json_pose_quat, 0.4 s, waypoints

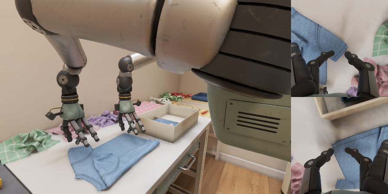R 551 -126 38, -7 0 -100, -98 19 7, 28, tips 0 -24 145, 23 103 129, 0 22 147, -23 103 129. L 614 114 53, -8 -1 -100, 99 8 -8, 26, tips 0 23 145, 23 -100 131, 0 -21 147, -23 -102 129. Base. Camera 66 456 352, 54 -82 -19, -83 -55 5
{"right": {"position": [0.551, -0.126, 0.038], "rotation": [0.028, 0.638, -0.769, -0.021], "gripper": 0.028, "thumb": [0.000, -0.024, 0.145], "index": [0.023, 0.103, 0.129], "middle": [0.000, 0.022, 0.147], "ring": [-0.023, 0.103, 0.129]}, "left": {"position": [0.614, 0.114, 0.053], "rotation": [0.026, -0.676, -0.736, 0.027], "gripper": 0.026, "thumb": [0.000, 0.023, 0.145], "index": [0.023, -0.100, 0.131], "middle": [0.000, -0.021, 0.147], "ring": [-0.023, -0.102, 0.129]}, "base": [0.000, 0.000, 0.000]}

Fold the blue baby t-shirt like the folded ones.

{"right": {"position": [0.551, -0.123, 0.038], "rotation": [0.019, 0.565, -0.824, -0.020], "gripper": 0.026, "thumb": [0.000, -0.023, 0.145], "index": [0.023, 0.102, 0.130], "middle": [0.000, 0.021, 0.146]}, "left": {"position": [0.613, 0.114, 0.051], "rotation": [0.021, -0.652, -0.758, 0.025], "gripper": 0.024, "index": [0.023, -0.103, 0.129], "middle": [0.000, -0.020, 0.147]}}
